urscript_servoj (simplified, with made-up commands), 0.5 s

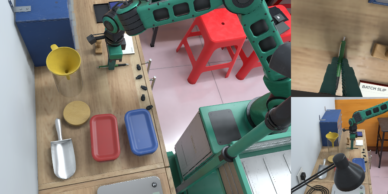R joints -44 43 34 86 34 48 -48, 583 538 13, 0 5 -100, 100 0 0, 11. Camera -48 634 997, 42 -19 -89, -20 -97 12
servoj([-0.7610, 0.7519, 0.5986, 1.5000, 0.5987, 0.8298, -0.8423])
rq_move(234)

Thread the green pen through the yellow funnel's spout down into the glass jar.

servoj([-0.7647, 0.7311, 0.6342, 1.5056, 0.6536, 0.8474, -0.6895])
rq_move(255)
